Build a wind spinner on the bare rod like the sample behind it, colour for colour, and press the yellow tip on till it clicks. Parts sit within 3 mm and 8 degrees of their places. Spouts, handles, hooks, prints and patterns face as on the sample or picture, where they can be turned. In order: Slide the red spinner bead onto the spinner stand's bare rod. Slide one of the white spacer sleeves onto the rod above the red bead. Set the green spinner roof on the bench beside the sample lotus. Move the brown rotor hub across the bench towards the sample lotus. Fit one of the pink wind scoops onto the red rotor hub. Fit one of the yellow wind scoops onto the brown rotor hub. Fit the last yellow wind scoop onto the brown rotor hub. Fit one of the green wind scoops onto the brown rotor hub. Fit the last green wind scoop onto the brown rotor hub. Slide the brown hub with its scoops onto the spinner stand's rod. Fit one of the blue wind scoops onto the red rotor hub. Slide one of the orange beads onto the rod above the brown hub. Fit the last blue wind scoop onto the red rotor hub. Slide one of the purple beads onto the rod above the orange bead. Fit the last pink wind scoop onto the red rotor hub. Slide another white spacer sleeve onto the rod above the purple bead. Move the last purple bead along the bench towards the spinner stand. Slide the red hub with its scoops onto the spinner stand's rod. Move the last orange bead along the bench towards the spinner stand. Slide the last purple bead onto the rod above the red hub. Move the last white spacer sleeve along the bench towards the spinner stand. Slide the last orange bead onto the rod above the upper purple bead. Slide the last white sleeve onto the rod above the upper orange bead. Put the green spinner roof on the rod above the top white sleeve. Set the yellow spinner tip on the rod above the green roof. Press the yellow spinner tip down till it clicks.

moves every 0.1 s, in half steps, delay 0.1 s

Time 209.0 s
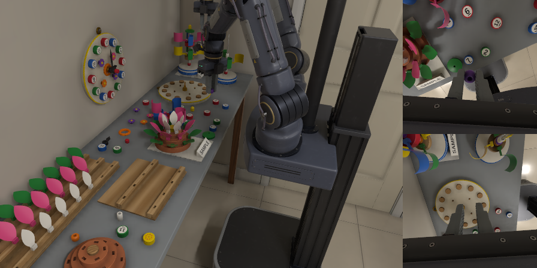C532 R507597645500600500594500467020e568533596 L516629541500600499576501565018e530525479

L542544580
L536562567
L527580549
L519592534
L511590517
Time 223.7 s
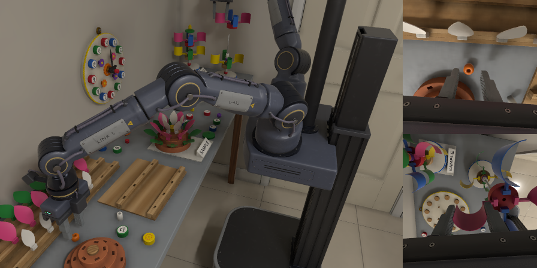C532 R526585665500600500600500496049e572537603 L425661388501600500533500594036e491572418

hold
hold
hold
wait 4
R497506497
R493516496
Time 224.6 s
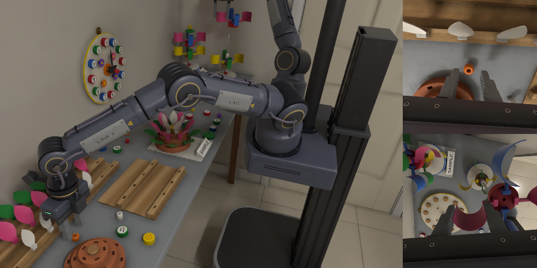C532 R526585666500600500600500496049e572537603 L425661388501600500533500594036e491572418

R488528495499500502500
R484534494
R488532495
R494522498502498501500
R498516499
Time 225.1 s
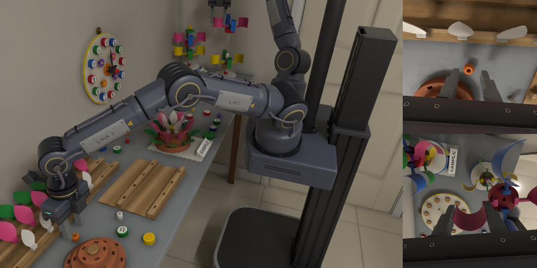C532 R522593665499600500600501497049e571537603 L425661388501600500533500594036e491572418

R501514498500500500500
R503512500
R503510500
R503506500
hold
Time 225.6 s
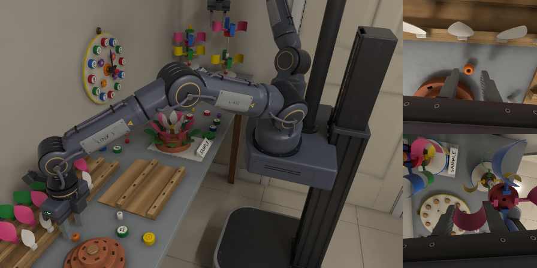C532 R522597665499600500600501497049e571537603 L425661388501600500533500594036e491572418

hold
hold
R503506500
R503516500
R503524500
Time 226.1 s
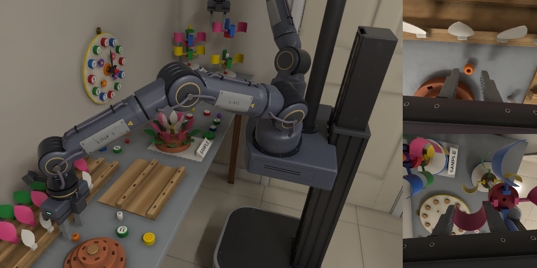C532 R522599665499600500600501497049e571537603 L425661388501600500533500594036e491572418

R503530500
R503542500
R503554500
R503556500
R503552500
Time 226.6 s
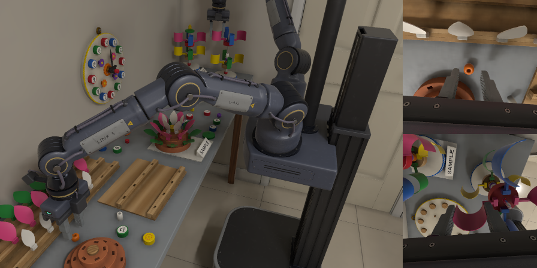C532 R522611665499600500600501497049e571538605 L425661388501600500533500594036e491572418

R501540498
R501526498
R503518500
R503514500
hold
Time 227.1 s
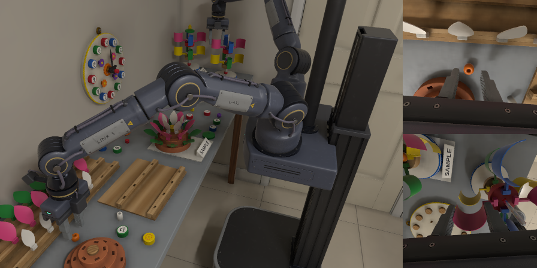C532 R522619665499600500600501497049e570540606 L425661388501600500533500594036e491572418

hold
hold
hold
R503500500500500500510
R503500500500500500508
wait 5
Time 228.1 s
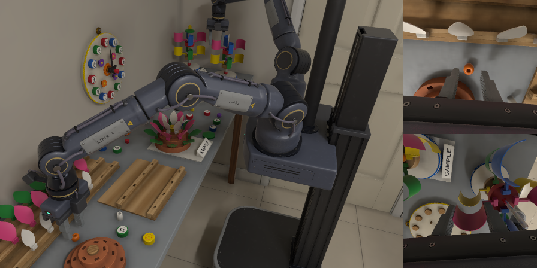C532 R522620665499600500600501497057e570540606 L425661388501600500533500594036e491572418

hold
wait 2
L501506498
L501514498
L501522498502500501500
L501524498
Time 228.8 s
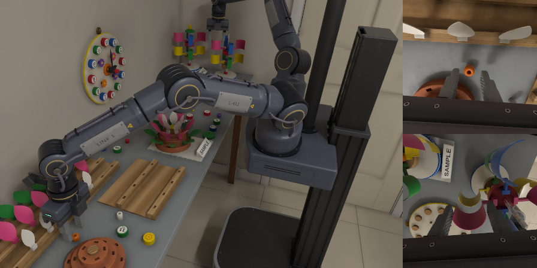C532 R522620665499600500600501497057e570540606 L425664388500600500533500594036e490574418

L501520498
L501514498
L503508500
hold
hold
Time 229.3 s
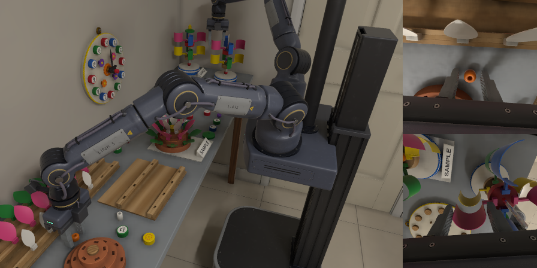C532 R522620665499600500600501497057e570540606 L425668387500600500533500594036e490576417

L502498501500500500464
hold
hold
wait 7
L501498498
hold
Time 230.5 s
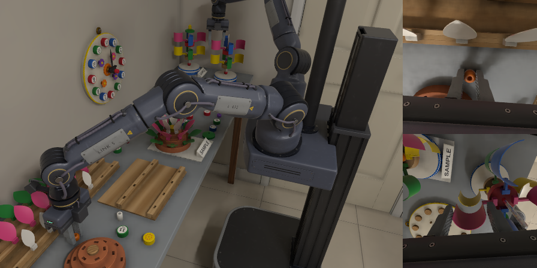C532 R522620665499600500600501497057e570540606 L425668387500600500533500594019e490577417

hold
hold
R501488498 L503488500
R501474498 L503472500
R500454500 L503446500
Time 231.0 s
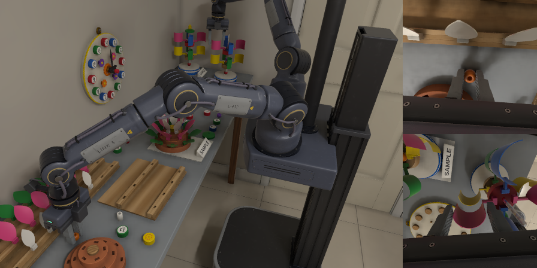C532 R522617665499600500600501497057e570539605 L425665387500600500533500594019e490575418

R494438500 L502426501
R475428495e490504499 L505406507
R458428485 L510394516
R454448456 L520396535
R458470428 L527410552
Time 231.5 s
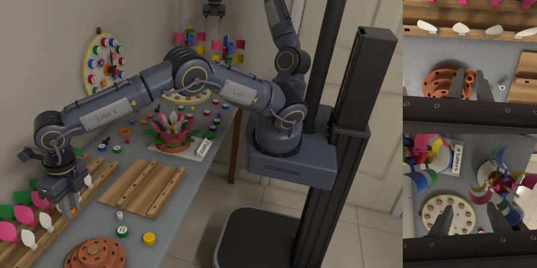C532 R514600660499600500600501497057e568538603 L427641391500600500533500594019e496559421

R467478425 L537428568
R473482436498500499500 L545448583
R482490456 L548470592
R489494473 L548484595
R496496486 L551492598
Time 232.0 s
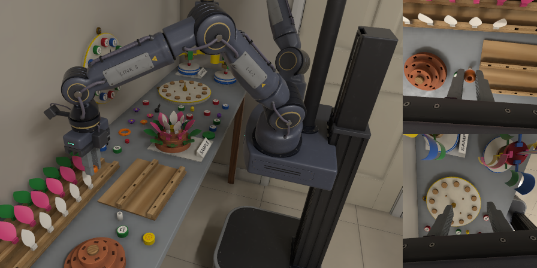C532 R507596645500600500600500497057e568533597 L438628414500600500533500594019e509538430

L553496599
L551498601
L549500597
L551500598
L551498598
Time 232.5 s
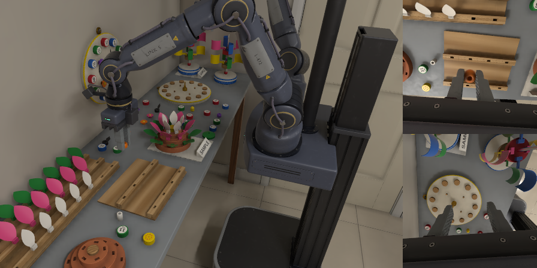C532 R506596645500600500600500497057e568533596 L452628441500600500533500594019e519529437

L553498599
L552498596
L551498598
L549500597
L551500598
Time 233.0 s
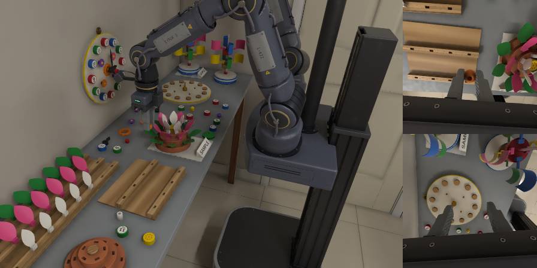C532 R507596645500600500600500497057e568533596 L466628469500600500533500594019e525524443

L549498597
L549498597
L553500599
L551500595
L551498595e503498552
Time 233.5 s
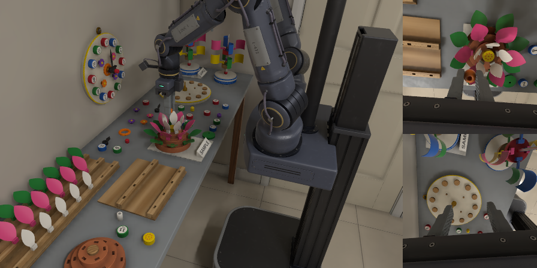C532 R507596645500600499600500497057e568533596 L480628496500600500533500594019e526523453

L551498598
L553498599
L551500598
L549502597
L549510597
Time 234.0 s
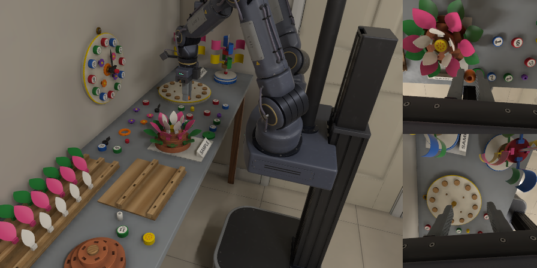C532 R507596645500600499600500497057e568533596 L493628524500600500533500594019e528524470

L548522592
L546542586
L540560573
L530580557
L520592538
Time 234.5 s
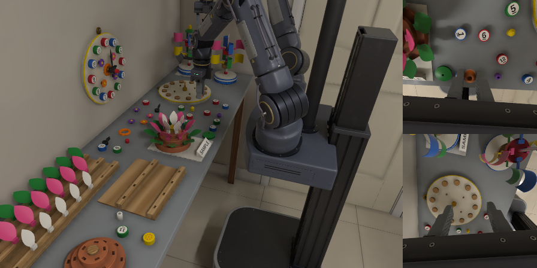C532 R507596645500600499600500497057e568533596 L504642546500600499533501594019e527532491

L512592520
L505578507
L503558500
L500532497
L501514496
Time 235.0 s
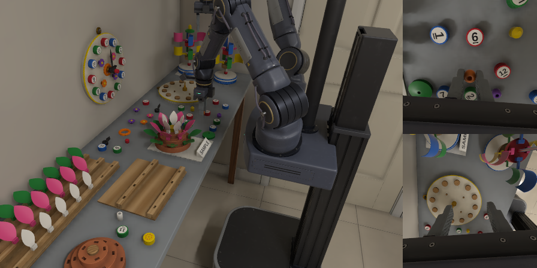C532 R507596645500600499600500497057e568533596 L506661549500600500533500594019e524542502

hold
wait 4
R501498496 L500498497
hold
R501496496 L500500497
hold
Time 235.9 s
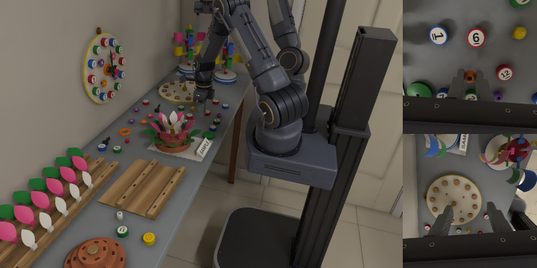C532 R507596645500600499600500497057e568533596 L506662549500600500533500594019e523542502

hold
L501506498
L501514498
L500520497
L500524497
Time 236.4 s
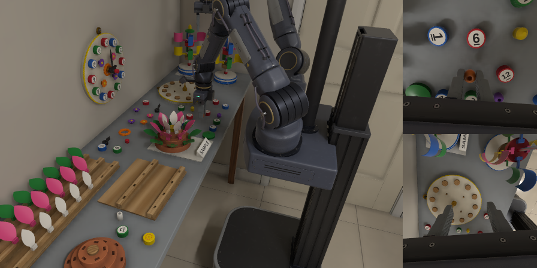C532 R507596645500600499600500497057e568533596 L506664549500600500533500594019e523544504

L501520498
L501512498
L501504498
hold
hold
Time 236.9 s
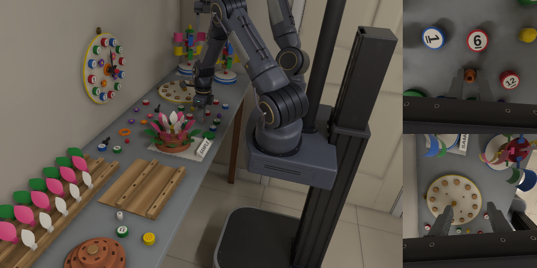C532 R507596645500600499600500497057e568533596 L506668549500600500533500594019e522546505

L503498497501500498510
hold
L501498498500500500500
hold
hold
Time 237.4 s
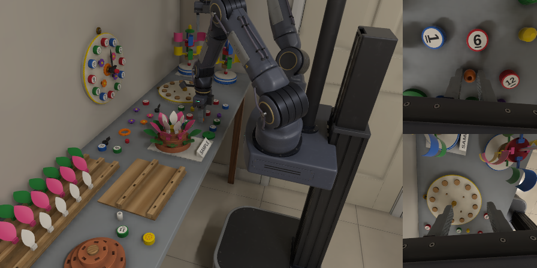C532 R507596645500600499600500497057e568533596 L506668549501600500533500594029e522546505

hold
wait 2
R503504490500496500479 L500488497
R505512478500492500500 L500472497
R509522461502486501500 L503448497
R512532445502478501500 L503426497
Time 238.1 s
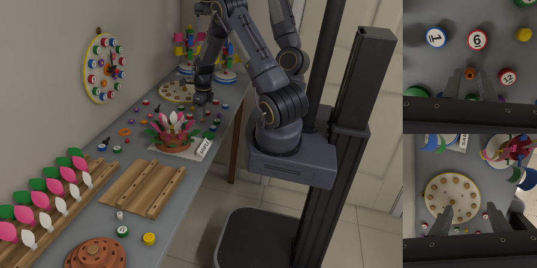C532 R507599641500600500600500503048e571531595 L506662549501600500533500594029e523542502

R516544428500472500500 L499406492
R517552418500468500500 L496396483
R519554419500466500500 L489400467
R521554416500464500500 L482406450500500500503
R518552416500466500500 L474426431
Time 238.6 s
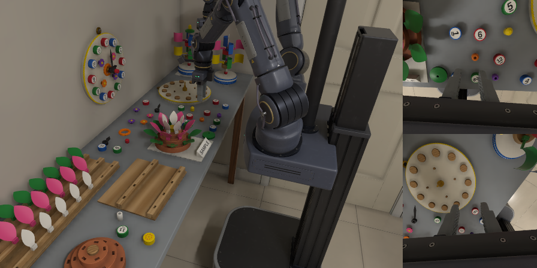C532 R512614620500600500594500533036e579526589 L503635542500600501533499594029e528528485

R518554416500466500500 L469444416
R517554418500466500500 L465466405
R519554419500466500500 L463482401
R519554419500466500500 L463492398
R520554417500466500500 L461496397
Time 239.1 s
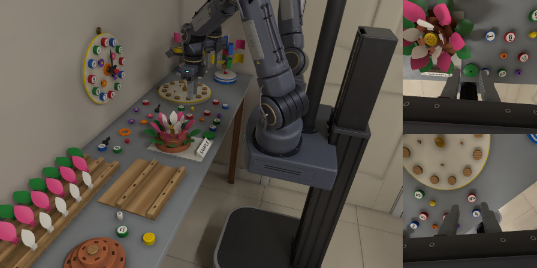C532 R517630597500600500578500562036e580525587 L493627517501600501533499594032e529522464

R520554417500466500500 L460498396
R518556416500466500500 L461500394
R519554419500466500500 L464500399
R520556417498466499500 L462500400
R520556417498466499500e446516499 L461500397
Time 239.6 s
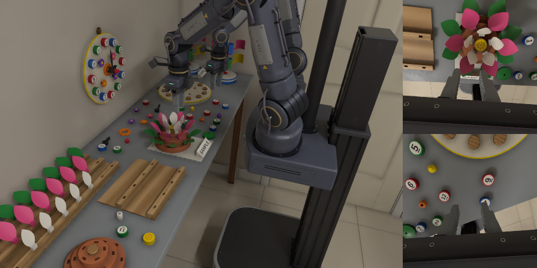C532 R522646575500600500553500585036e570526586 L482627488501600501533499594032e531521448

R518554423499468502500e438518493 L463498398
R517554433499472502500e433520483 L461498397
R513548451500480500500e436520480 L462498400
R508540472500490500500 L461498397
R503526490 L463498398499500502500
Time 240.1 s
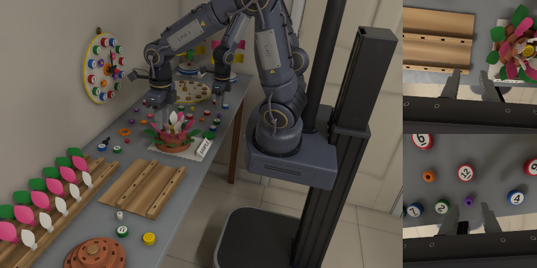C532 R525659559500600500534500594036e554531582 L471627460501600501533499594032e531522439

R503512500 L462500400
R502502501500500500500 L462500400
L463500398
L464500399
L463508401
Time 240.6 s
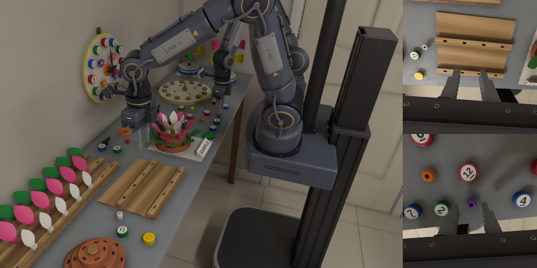C532 R525661559500600500534500594036e552532582 L460627431500600501533499594032e526526434

L463518404
L465538408
L470558420
L478580437
L485590456
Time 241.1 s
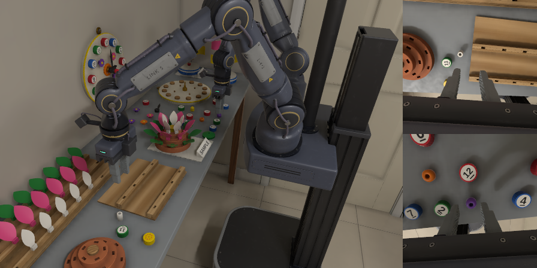C532 R525661559500600500534500594036e552532582 L451640408501600501533499594032e512537428

L492590475
L496578489
L501556498
L502532501
L503514503
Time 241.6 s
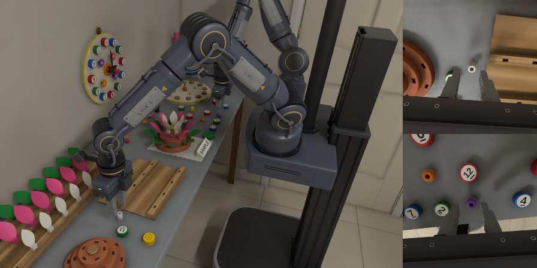C532 R525661559500600500534500594036e552532582 L450659404500600501533499594032e503547425

hold
hold
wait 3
R503500503
R502502504 L503498503
hold
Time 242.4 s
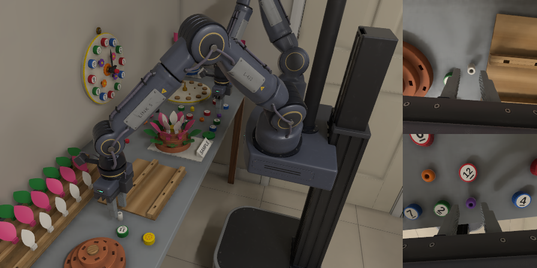C532 R525661559500600500534500594036e552532582 L450659405500600500533499594032e503547425

hold
L502496501
hold
R502502501
R503508503
R503514503
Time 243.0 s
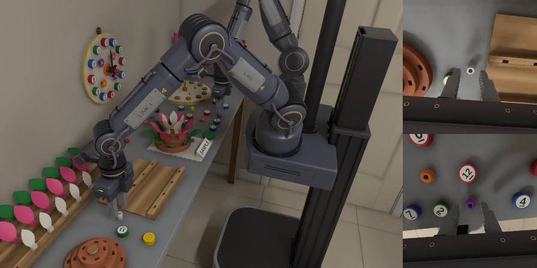C532 R525662559500600500534500594036e551533582 L450659405500600500533500594032e503546425

R502520501
R502522501
R502518501
R503512500
hold
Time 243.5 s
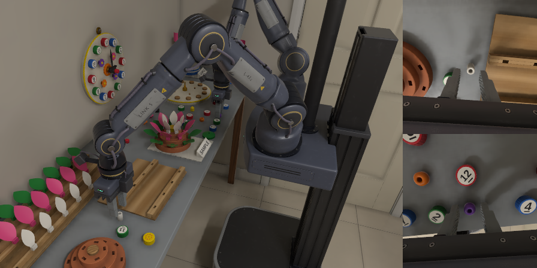C532 R525667560500600500534500594036e545536580 L450659405500600500533500594032e503546425

hold
hold
R502500501500500500464
hold
hold
hold
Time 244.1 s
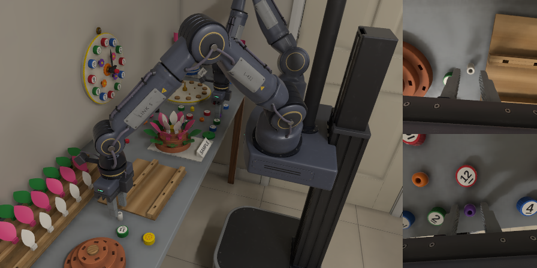C532 R525668560500600500534500594025e545536580 L450659405500600500533499594032e503546425

hold
hold
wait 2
R504488501
R504472501
R502450501
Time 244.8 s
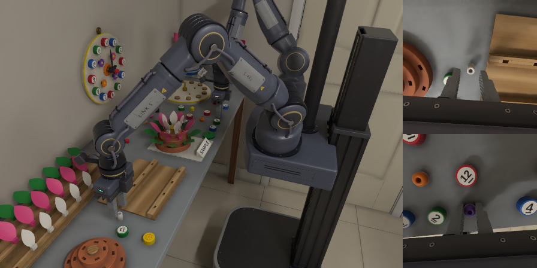C532 R525666560500600500534500594019e548534581 L450659405500600500533499594032e503546425

R500430506
R503412515500498500500
R507402526
R508402540500496500500
R509408555500496500500
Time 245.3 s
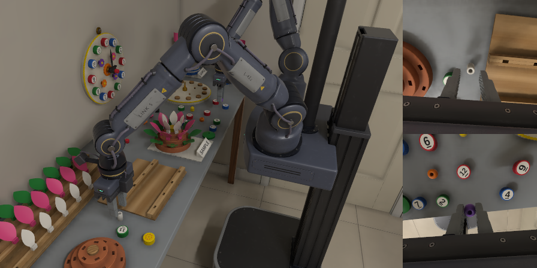C532 R526644564500600500532500595019e575524585 L450659405500600501533499594032e503546425

R510422569500496500500
R511432583500494500500
R514444593500494500500
R514454598501494498500
R513462600501492498500
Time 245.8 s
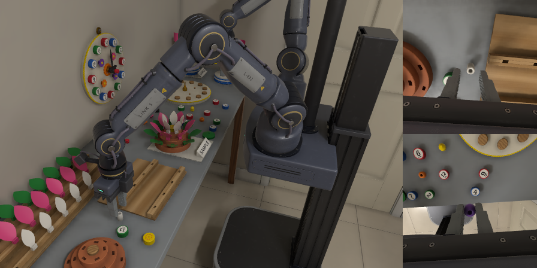C532 R528624585499600499528501596019e594521582 L450659405500600500533499594032e503547425

R513462602500492500500
R514462601502492501500
R514462601503492500500
R516462602501494498500
R516464602500494500500
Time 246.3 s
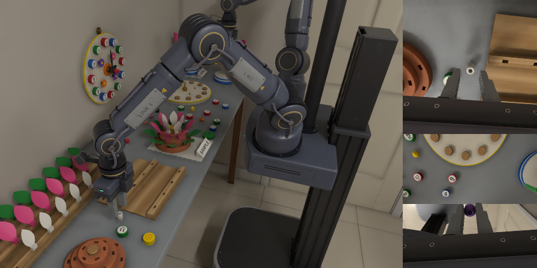C532 R532614613500600500520500598019e595521582 L450659405500600500533500594032e503547425

R516464602500492500500
R514464598501492498500
R513462600503492500500
R513462600502494501500
R514462601500494500500
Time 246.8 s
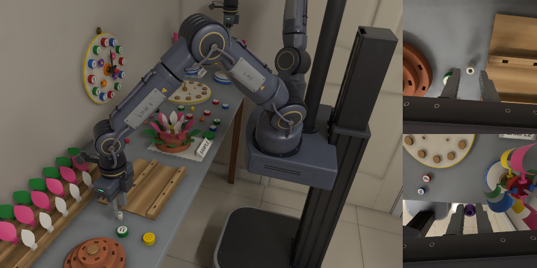C532 R535604641500600500514500599019e589524589 L450659405500600500533500594032e503546425

R516464599501492498500
R513468590502494501500
R510476571502496501500
R507494545
R505510522
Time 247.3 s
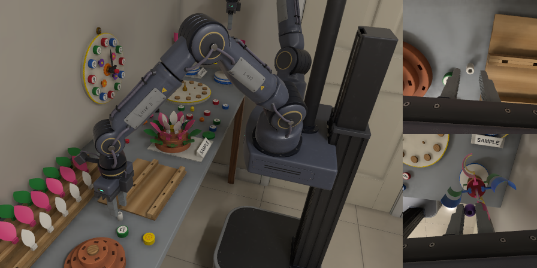C532 R538596664500600500508500600019e581532600 L450659405500600500533500594032e503546425

R503510505
hold
R501498498500498500500
hold
hold
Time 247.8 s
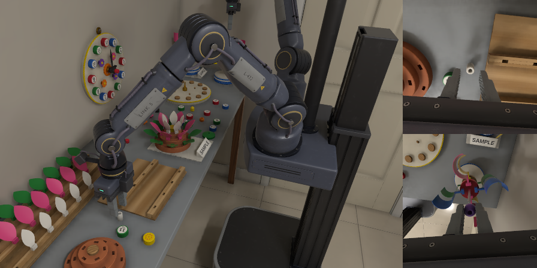C532 R538598666500600500507500600019e581532600 L450659405500600500533500594032e503546425

hold
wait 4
R503508497
R503518497
R501522498
R501522498
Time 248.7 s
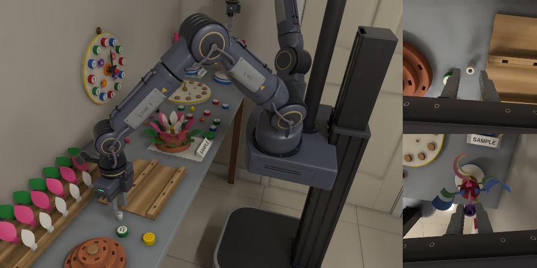C532 R538601665500600500507500600019e581532601 L450659405500600500533500594032e503546425

R501522498
R501520498
R501528498e504508508
R503538500
R503550500
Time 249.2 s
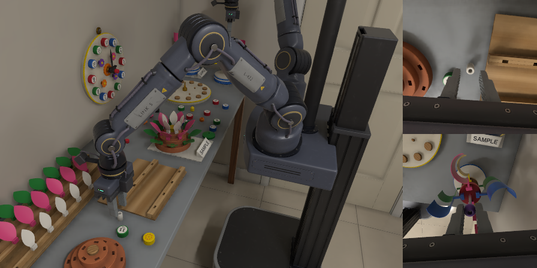C532 R538609665500600500507500600019e581534602 L450659405500600500533500594032e503547425

R503556500
R503546500
R503530500
R503520500
R503516500501500498510
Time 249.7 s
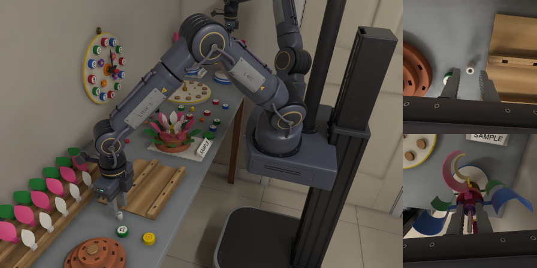C532 R538620665500600500507500600019e580536604 L450659405500600500533500594032e503547425

R503510500501500498506
hold
hold
R501498498
hold
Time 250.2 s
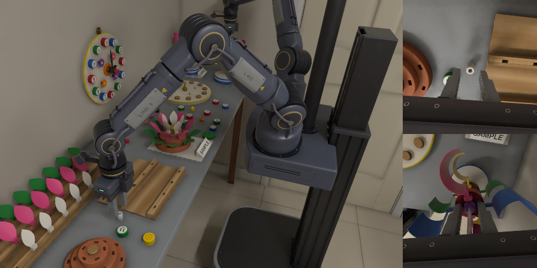C532 R538622665501600500507500600025e580536605 L450659405500600500533500594032e503547425

R501498498
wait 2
L503508500
L502518501
L502524501
L502526501499500502500
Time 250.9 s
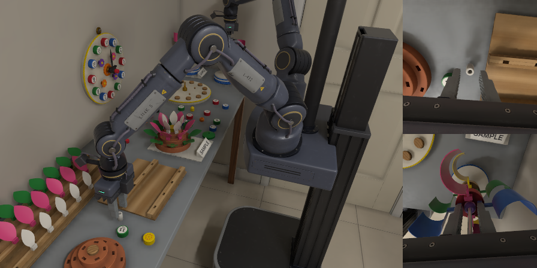C532 R538622665501600500507500600025e580536605 L450662405500600500533500594032e502548425

L502522501
L503516500
L503510500
hold
hold
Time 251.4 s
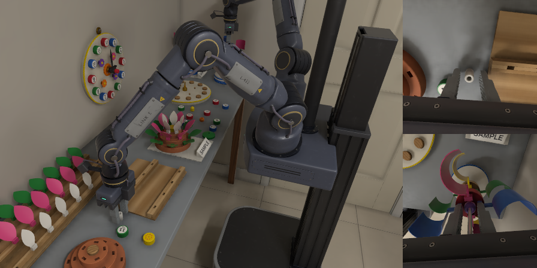C532 R538622665501600500507500600025e580536605 L450667406500600500533500594032e500551425

L501498498500500500468
hold
hold
hold
hold
hold
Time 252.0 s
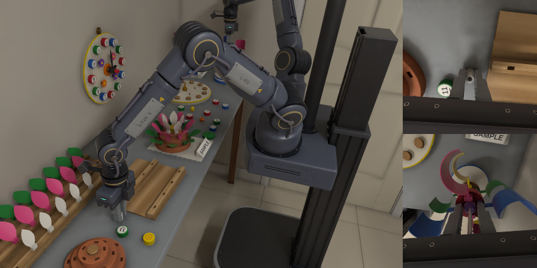C532 R538622665501600500507500600025e580536605 L450667406500600500533500594014e500551425

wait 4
L501500498
hold
hold
R501490498 L501488498
R501478498 L501474498
R503456500 L501450498
R503440500 L502430501
R501422498 L505412507
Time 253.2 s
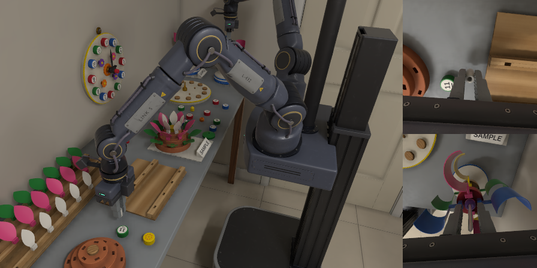C532 R538615665501600500507500600025e581534603 L450659405500600500533500594014e504545426

R498414493 L510402513
R487428468 L517400530
R475454440 L524408546
R466476419499500502500 L532426561
R461488412 L539444578
